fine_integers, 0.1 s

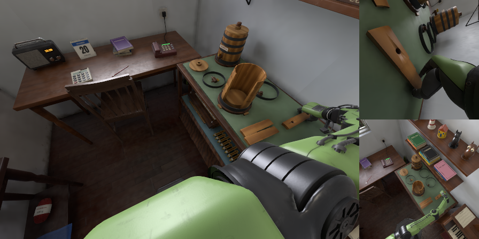R 188 -837 808, 0 -51 -86, 100 1 -1, 22, tips 15 21 124, 15 73 125, 6 44 69, -10 40 61. Base. Camera 114 -28 1386, 50 -22 -84, -41 -91 0
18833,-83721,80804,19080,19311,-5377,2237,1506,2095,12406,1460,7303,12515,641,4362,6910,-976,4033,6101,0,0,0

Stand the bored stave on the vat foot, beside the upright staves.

18735,-83708,81316,19116,19340,-5390,779,1583,2549,12346,1532,6878,12525,636,4357,6960,-978,4032,6154,-1,0,-3
